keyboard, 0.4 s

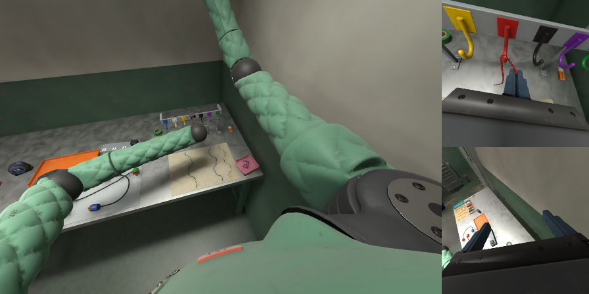R -267 15 934, -85 50 17, 20 0 98, 110. L -129 586 658, -12 60 79, 99 0 15, 3. Camera 721, 0 75 66, 100 0 0

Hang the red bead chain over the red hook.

R> a1 L> a5 f48 s1 x3
